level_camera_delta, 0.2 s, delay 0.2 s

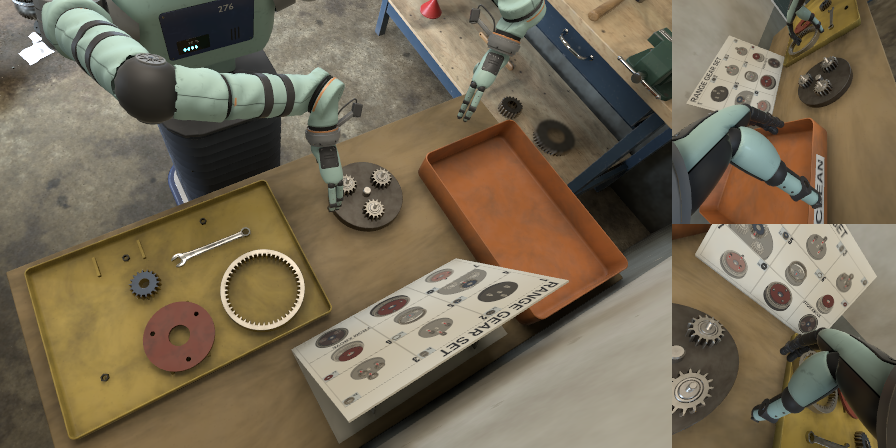R 80 776 441, 1 100 0, 22 0 -98, 70, tips 12 -3 105, 20 80 106, 6 81 105. L 382 713 653, 0 100 -1, 37 1 93, 81, tips 13 10 103, 18 -89 104, 3 -90 105. Base. Camera 890, 11 90 42, 99 -12 0

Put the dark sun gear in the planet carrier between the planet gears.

R420500414500514501499t500499500i501500500m500500500 L500500499500500500500i500500500 B500500500
